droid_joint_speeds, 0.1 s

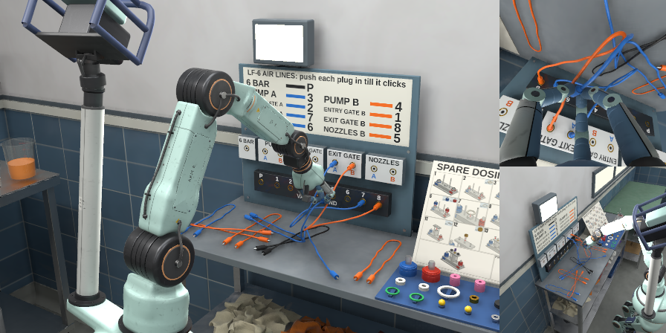R joints -2 11 108 2 17 -93, 566 20 1016, 57 3 -82, -5 100 0, 5, tips 0 -21 145, 3 2 146, -6 1 147. Torso joints 230. Base. Camera -728 -995 1677, 67 67 -32, 70 -71 -3

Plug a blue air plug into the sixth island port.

[0.14, 0.36, -0.39, 1.21, 0.20, -1.71, 0.83, 0.000, 0.000, 0.000, 0.000, 0.000, 0.000, 0.000, 0.000, 0.000, 0.000, 0.000, 0.000, 0.00]
